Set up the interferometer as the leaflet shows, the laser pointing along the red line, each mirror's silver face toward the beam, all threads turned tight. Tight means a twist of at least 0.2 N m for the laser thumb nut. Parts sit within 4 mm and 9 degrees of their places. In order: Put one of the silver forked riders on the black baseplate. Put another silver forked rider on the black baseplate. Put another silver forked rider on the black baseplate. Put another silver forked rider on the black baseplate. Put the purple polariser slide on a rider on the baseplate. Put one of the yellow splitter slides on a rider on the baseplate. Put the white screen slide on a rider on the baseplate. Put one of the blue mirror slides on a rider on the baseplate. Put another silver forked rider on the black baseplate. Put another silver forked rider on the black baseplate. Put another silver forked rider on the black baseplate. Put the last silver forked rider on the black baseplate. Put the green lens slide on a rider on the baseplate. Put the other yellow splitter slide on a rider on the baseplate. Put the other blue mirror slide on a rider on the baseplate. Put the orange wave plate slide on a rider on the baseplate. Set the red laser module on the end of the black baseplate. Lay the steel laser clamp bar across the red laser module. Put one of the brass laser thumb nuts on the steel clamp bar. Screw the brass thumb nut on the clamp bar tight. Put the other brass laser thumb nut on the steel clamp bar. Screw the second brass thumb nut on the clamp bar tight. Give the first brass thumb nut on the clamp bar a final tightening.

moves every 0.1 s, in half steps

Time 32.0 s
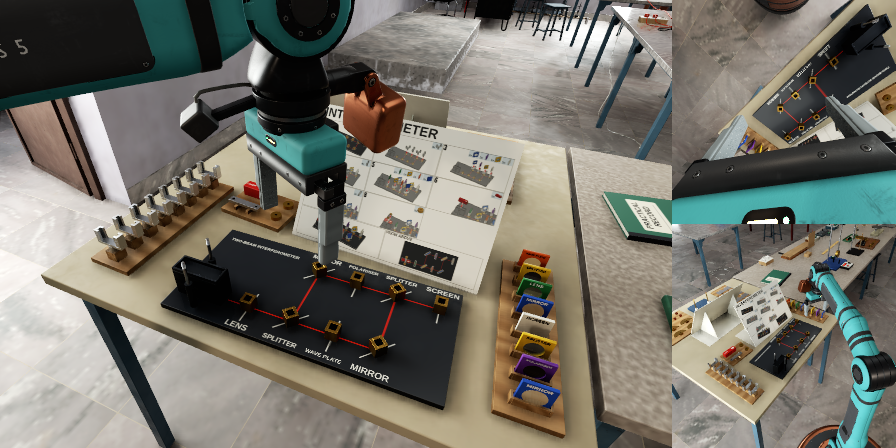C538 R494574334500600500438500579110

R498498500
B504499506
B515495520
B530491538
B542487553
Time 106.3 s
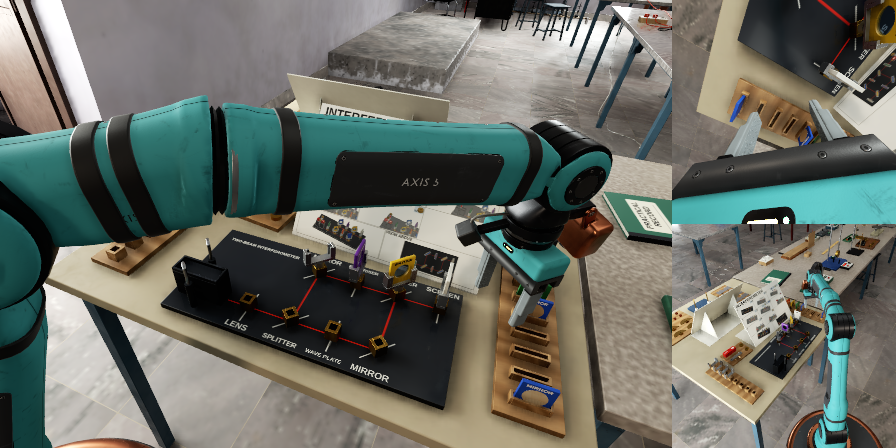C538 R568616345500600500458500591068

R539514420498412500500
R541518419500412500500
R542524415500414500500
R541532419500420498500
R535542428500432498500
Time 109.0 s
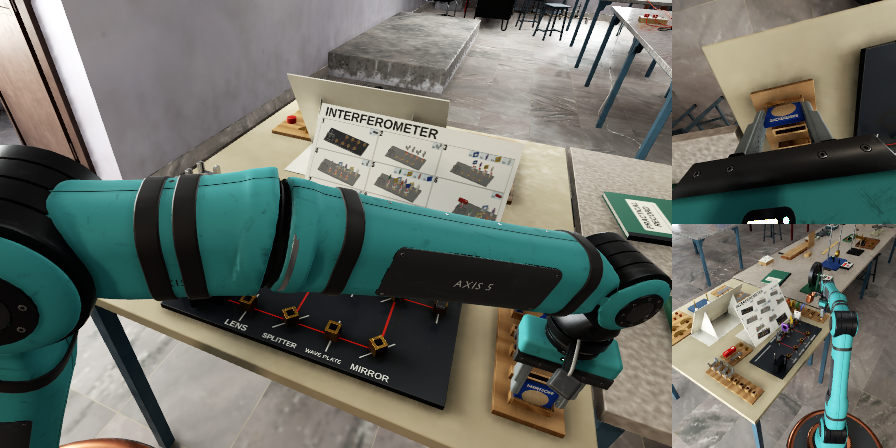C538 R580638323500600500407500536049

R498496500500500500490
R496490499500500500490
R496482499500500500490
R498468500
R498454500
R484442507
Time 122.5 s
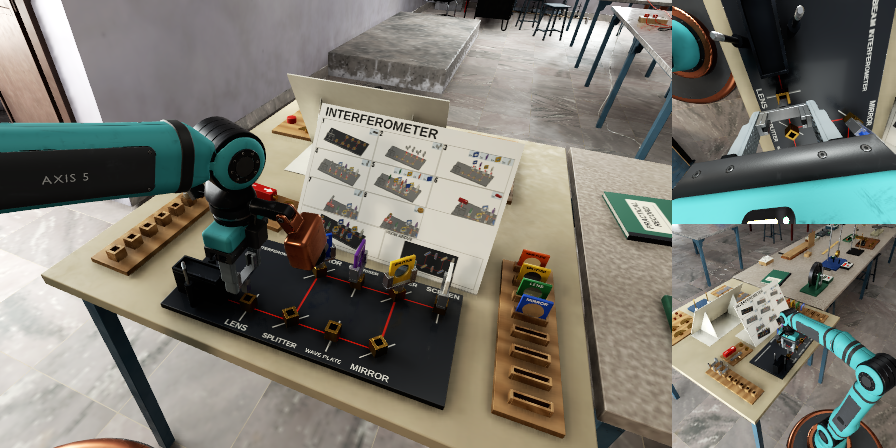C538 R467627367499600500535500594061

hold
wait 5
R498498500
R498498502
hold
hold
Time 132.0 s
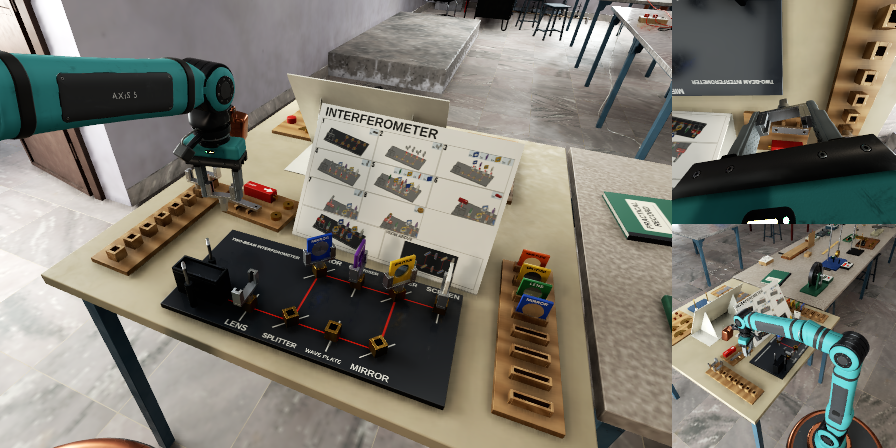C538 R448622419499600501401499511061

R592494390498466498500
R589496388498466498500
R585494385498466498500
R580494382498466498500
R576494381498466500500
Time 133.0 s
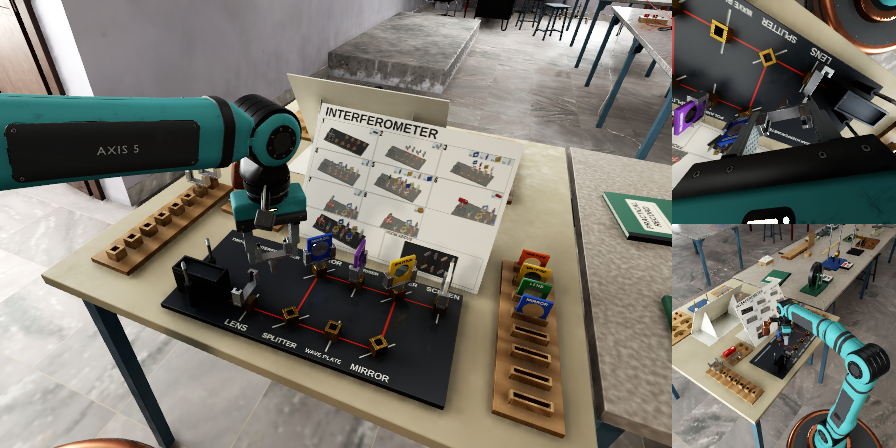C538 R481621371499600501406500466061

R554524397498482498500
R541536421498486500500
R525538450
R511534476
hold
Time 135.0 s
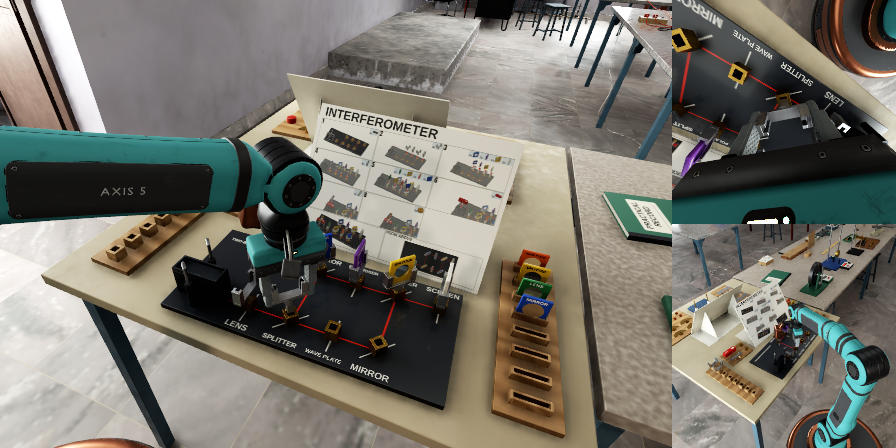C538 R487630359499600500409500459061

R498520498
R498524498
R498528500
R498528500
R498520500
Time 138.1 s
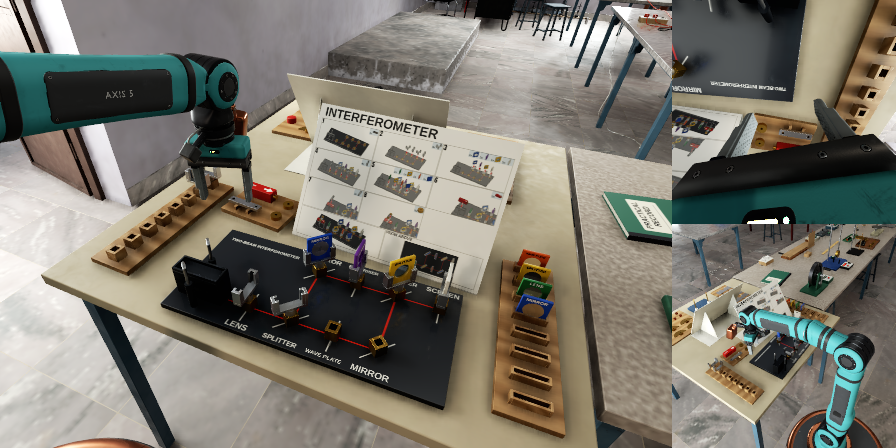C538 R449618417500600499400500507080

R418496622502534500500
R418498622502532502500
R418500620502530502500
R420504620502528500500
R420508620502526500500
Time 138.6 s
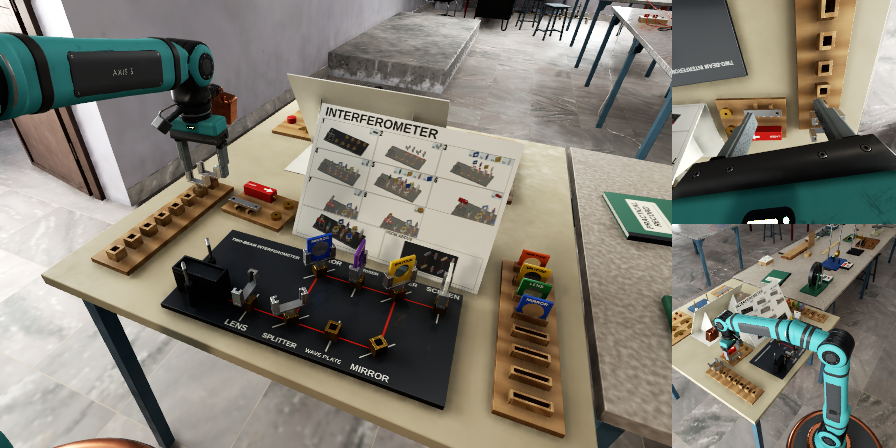C538 R432618441500600500404500529080

R426518609502522500500
R439530589502516502500
R459538559502510502500
R479536530
R492528511
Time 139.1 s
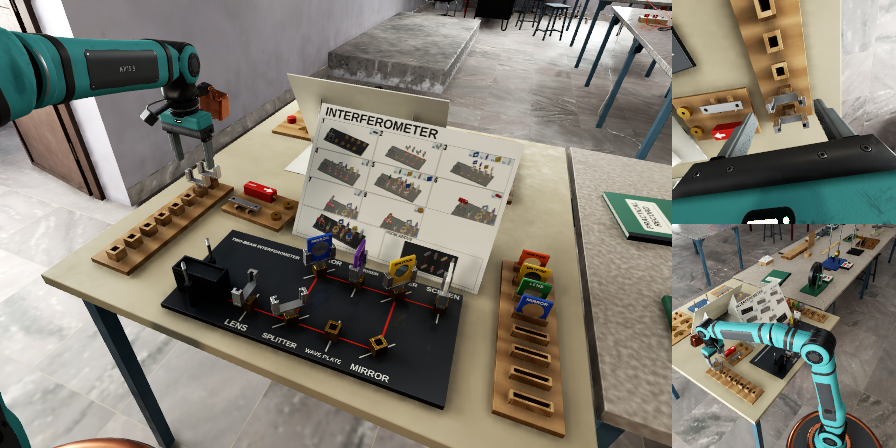C538 R421624459500600500408500540080

hold
R498504498500500500500
R500498498
hold
hold
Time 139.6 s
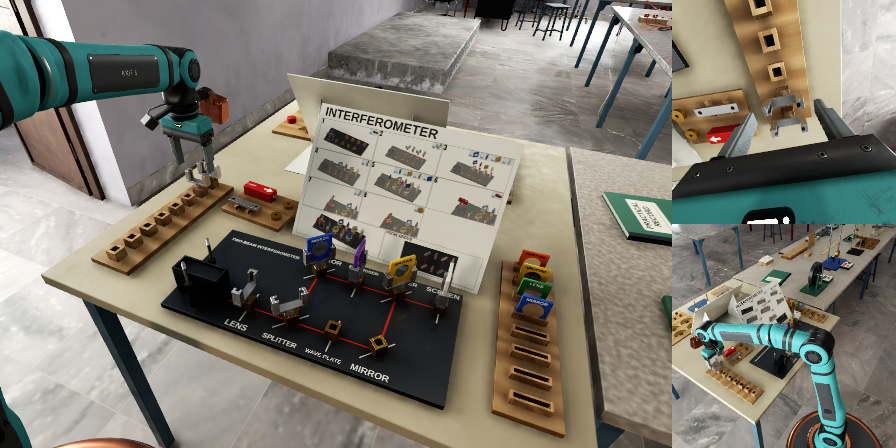C538 R420626459500600500408500540080

hold
hold
R501496496
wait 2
R503514496
R503530496
R503548496
R501554496
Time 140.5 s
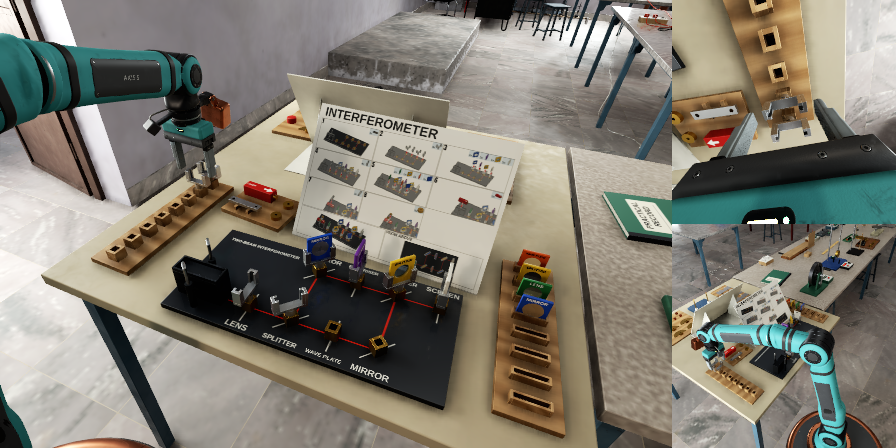C538 R421630459500600500408500540080

R499546496
R499534496
hold
R500506498
hold
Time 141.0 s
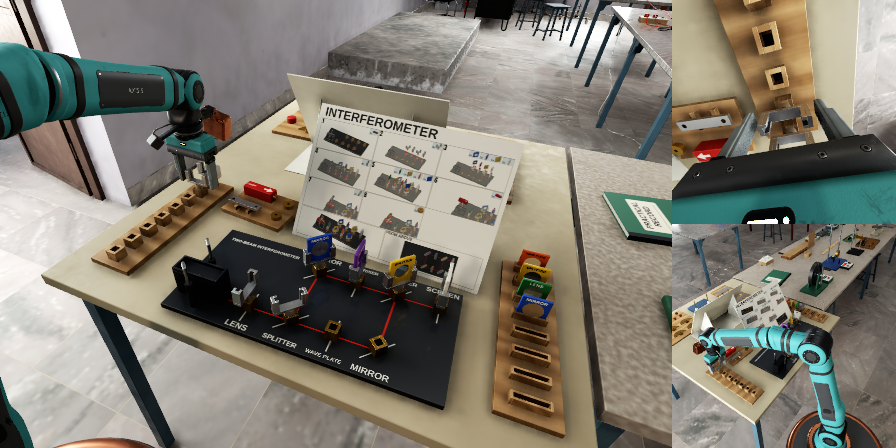C538 R421637458500600500408500540080

hold
R500496498500500500460
R500496498500500500460
R500498498500500500460
R501498496502500500490
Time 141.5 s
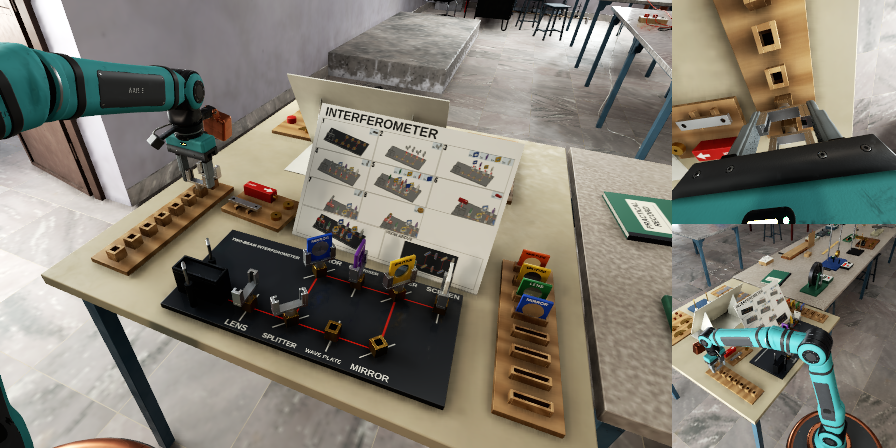C538 R421637459500600500408500540061

R501492496502500500490
R501482496500500500490
R500466498
R500448498
R509436488500504500500
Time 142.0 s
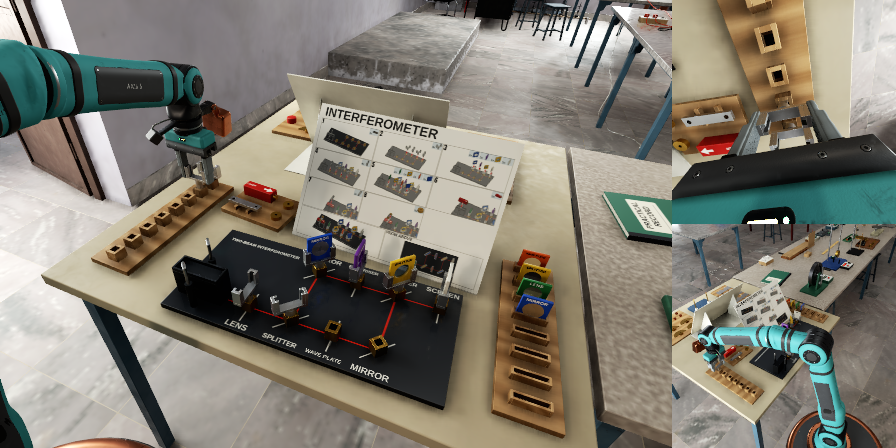C538 R421633459500600500408500540061

R523428468500512500500
R545436442500522500500
R566454416500532500500
R580472398500538500500
R588482392500542500500
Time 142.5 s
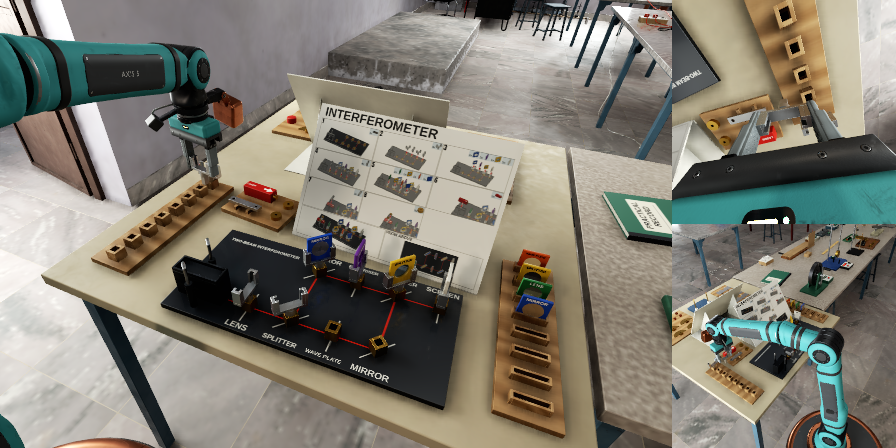C538 R430623447499600500416499554061

R589484388500544498500
R589484388500546498500
R589484386498546498500
R589484386498546500500
R591484388498544500500
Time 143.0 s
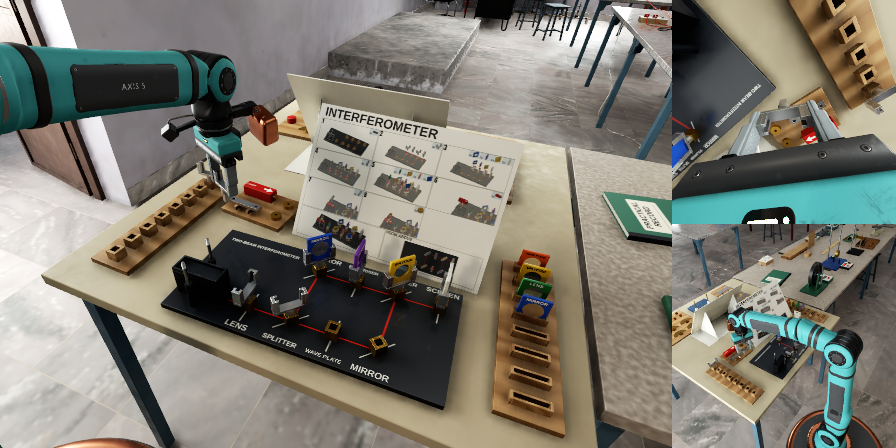C538 R448620425499600500437499578061

R591484388500544498500
R589484388498544498500
R589484386498546498500
R589484386498546500500
R591484386498546500500
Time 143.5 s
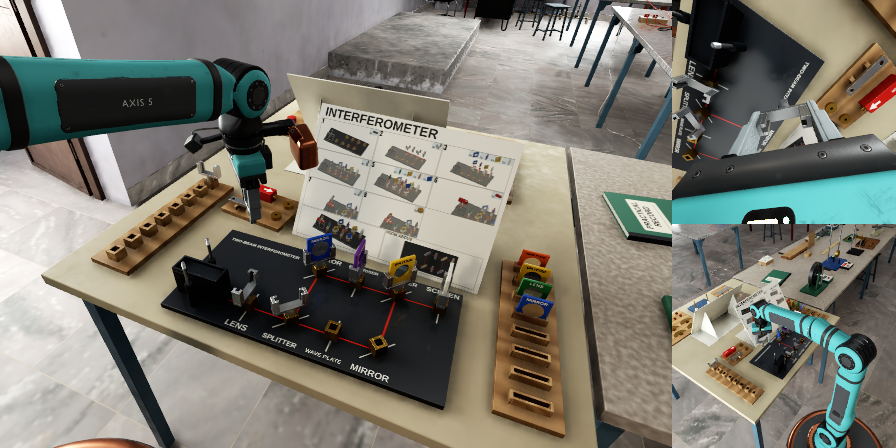C538 R467617403499600501465499594061

R589486388498544500500
R589488388498544498500
R589492388498546498500
R589494386498546498500
R589502386498546498500
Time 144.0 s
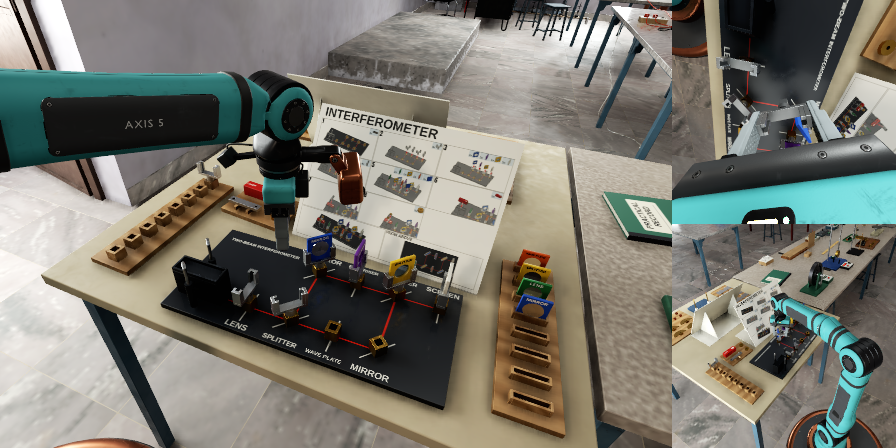C538 R485615380499600501496499600061

R587506385498546500500
R583516384498546500500
R579528386498546500500
R568542400498538498500
R550556425498530498500
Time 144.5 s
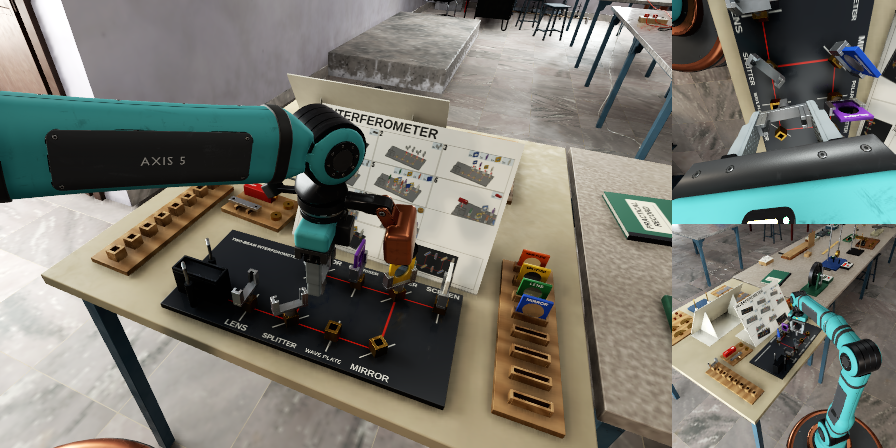C538 R502619358499600501528499596061

R532556452498518498500
R515550477
R504532491
R498516498
hold
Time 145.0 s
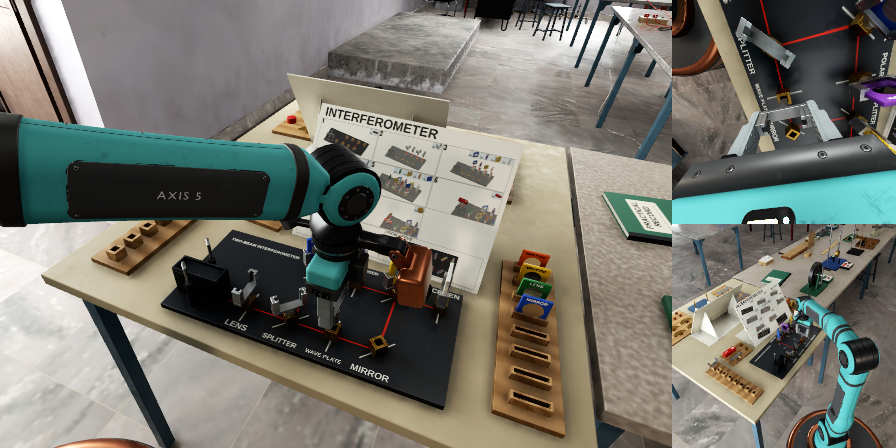C538 R506629352500600500536500593061

hold
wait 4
R496498501
hold
hold
hold
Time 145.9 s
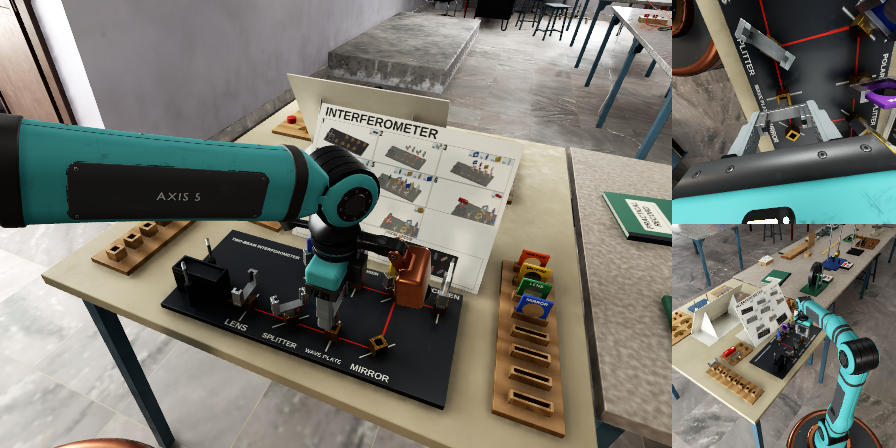C538 R506629352500600500535500593061

hold
R500504500
R500508500
R500514498
R498516498
R498520498
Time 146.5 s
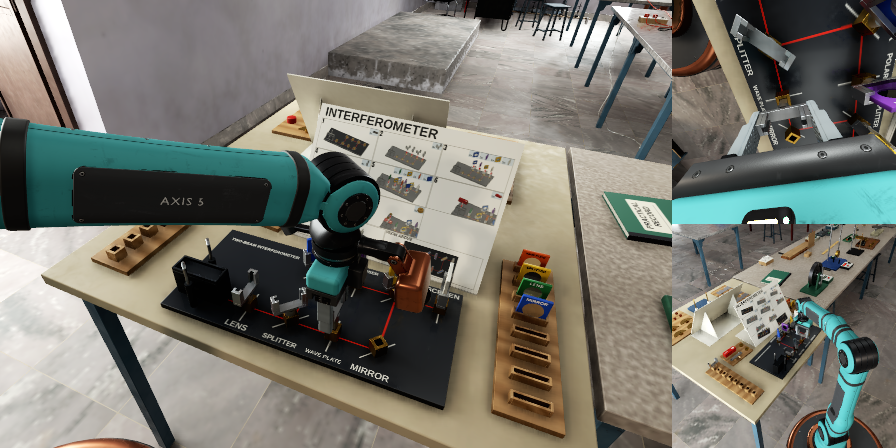C538 R506631352500600500535500594061

R498524500
R498528500
R498528500
R498520500
hold
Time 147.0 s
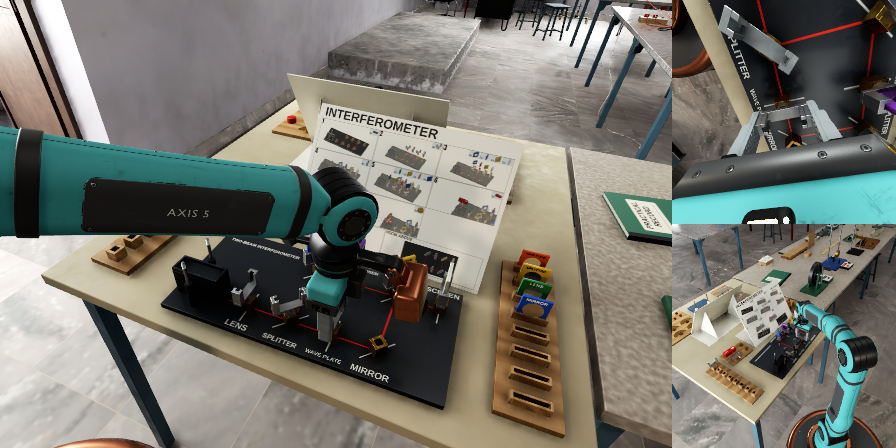C538 R506636352500600500535500594061

hold
hold
R498502500500500500519
hold
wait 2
R498490500
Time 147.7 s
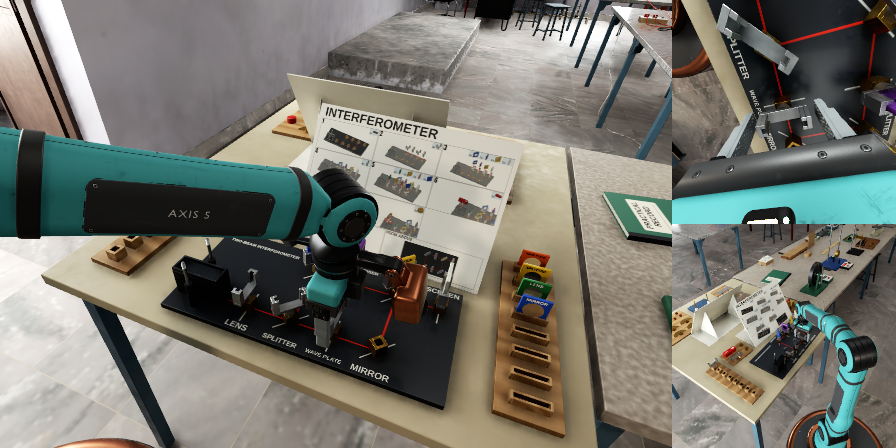C538 R506637352500600500535500594080

R498476500
R498454500
R498432500
R486420509500496500500
R465422530500490500500
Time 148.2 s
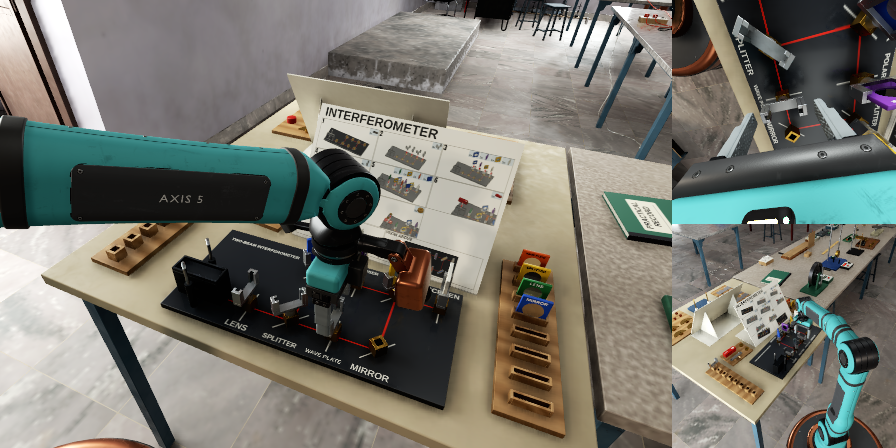C538 R506628352500600500535500594080

R438436554500482500500
R413456576500474500500
R399474592500468500500
R393484600500462500500
R395492605502458502500
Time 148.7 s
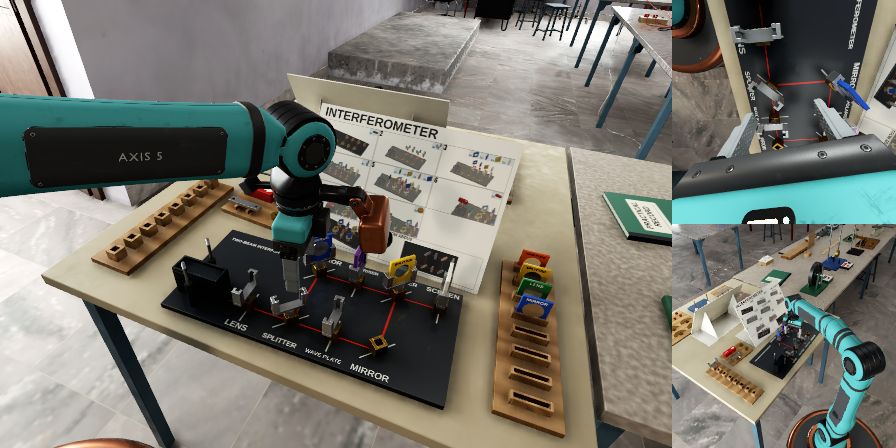C538 R490619367501600500518500598080

R398496610502456502500
R403496613502452502500
R407496615502452500500
R413496617502450500500
R418498618502450500500
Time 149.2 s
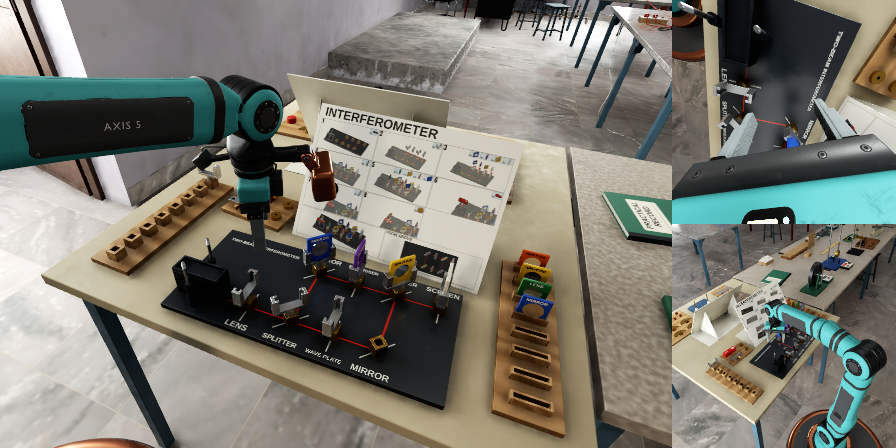C538 R470618389501600500485500599080

R422498619502448502500
R426498620502448502500
R430496620502450502500
R432496621502450500500
R432496623502450500500
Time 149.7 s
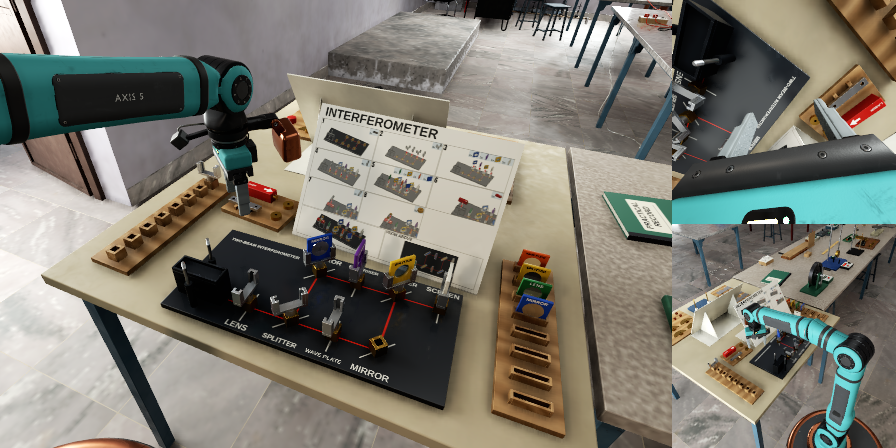C538 R456618414500600500451500587080

R429498624502450500500
R429498626500450502500
R429498628500450502500
R428498630502452500500
R428500632502456500500
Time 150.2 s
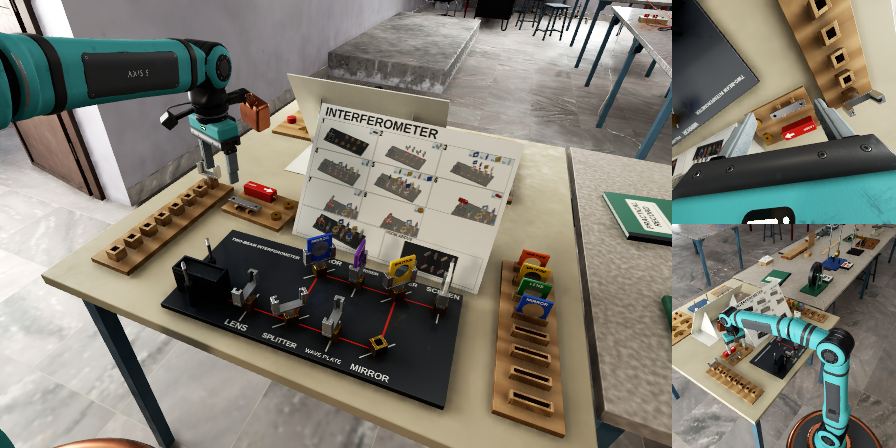C538 R441618439500600499424501565080

R428502630502460500500
R429508628502464502500
R435520617502468502500
R447532597502474502500
R463538568502482500500
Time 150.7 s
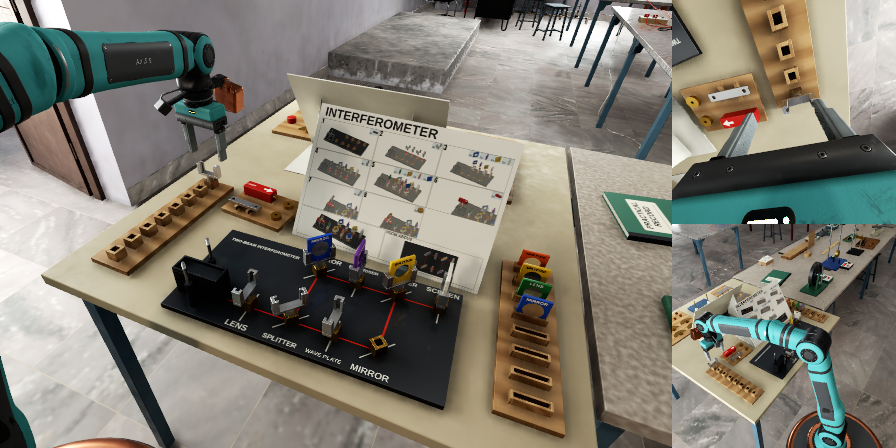C538 R427620464500600500410500544080

R480536537
R493528513
hold
R500506498
hold
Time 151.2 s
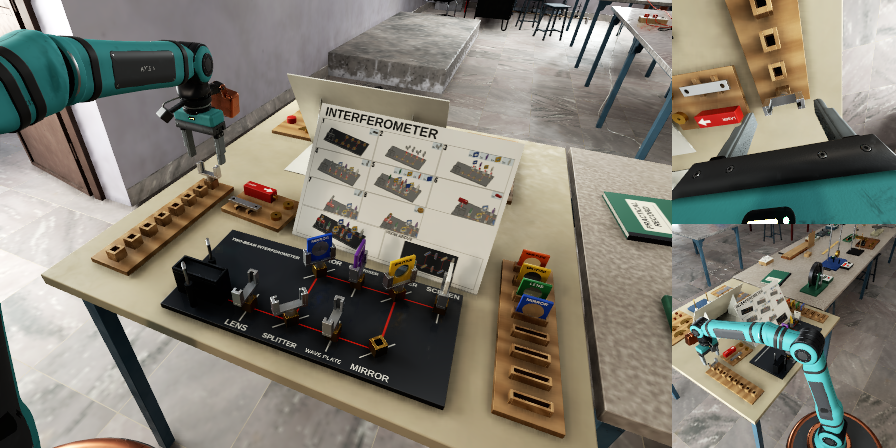C538 R425626469500600500408500540080

hold
hold
hold
hold
R503496496
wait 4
R501514496
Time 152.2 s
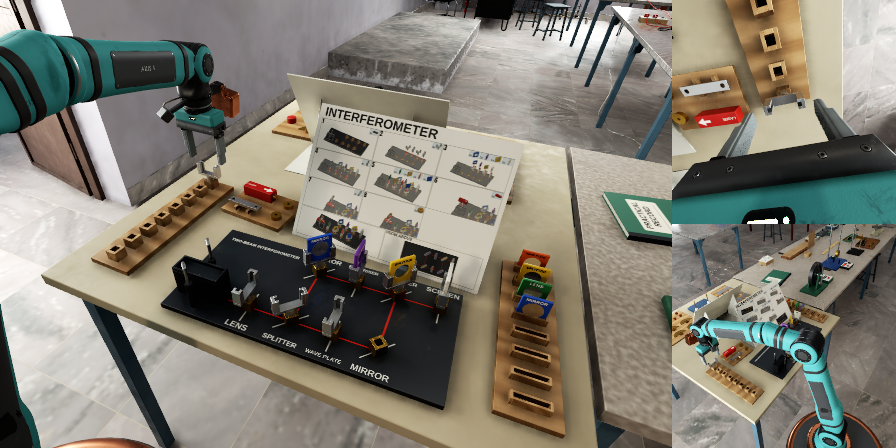C538 R425626469500600500408500540080

R501532496
R501548496
R501554496
R501546496
R500532498
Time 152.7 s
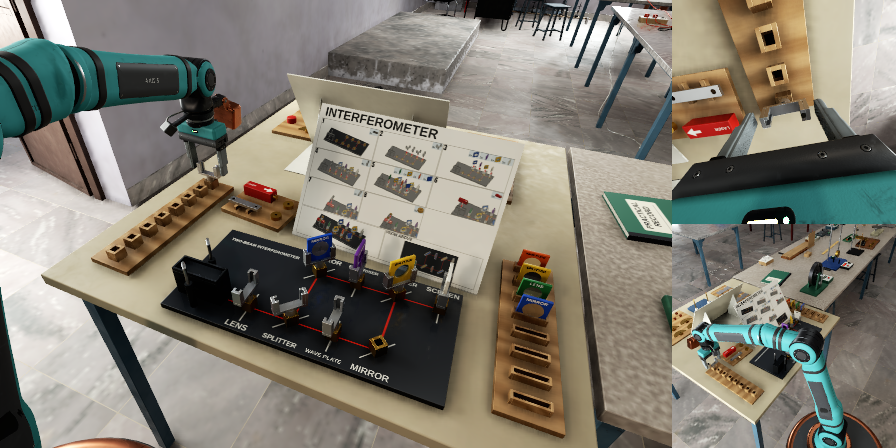C538 R425635469500600500408500540080

R500516498
hold
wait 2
R499498496500500500460
R498498498500500500460
R498498498500500500460
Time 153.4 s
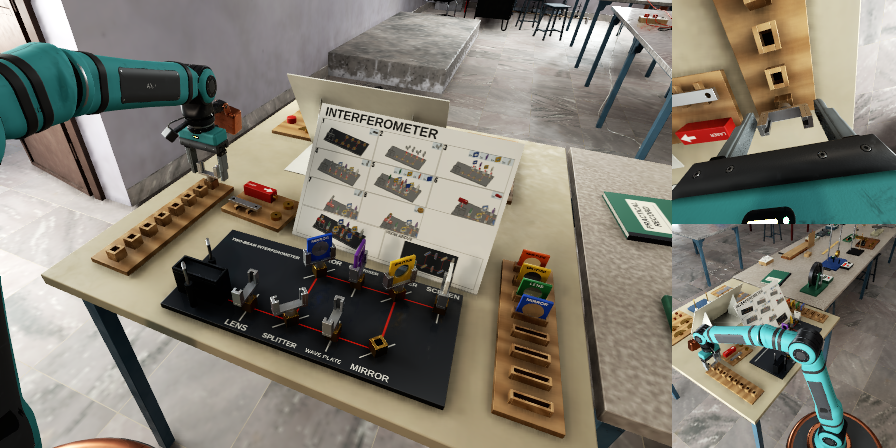C538 R425637469500600500408500540080

R500496498
hold
hold
R500496498500500500460
R500498498500500500490
R500496498500500500490
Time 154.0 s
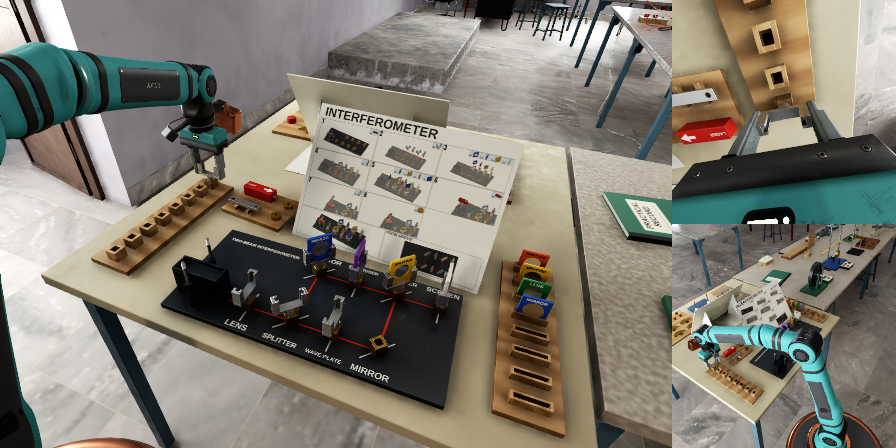C538 R425637469500600500408500540061

R500486498500500500490
R500474498
R501456496
R502442492500502500500
R513432476500510500500
